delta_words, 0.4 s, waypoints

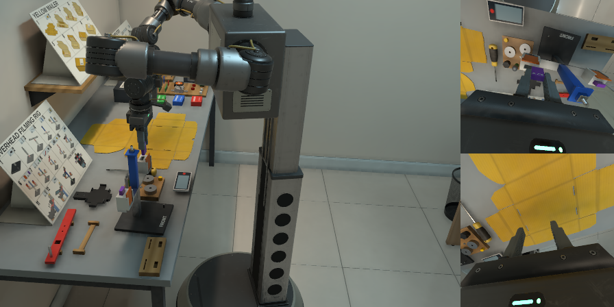R -303 815 1814, 0 100 0, 20 0 98, 53. L -263 755 1348, 1 100 0, -11 0 -99, 25. Base. Camera 1002, 2 50 86, 100 -4 0

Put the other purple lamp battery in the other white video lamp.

R right 0 L left 6 down 7 away 13 tipaway 0 close 25 B500500500
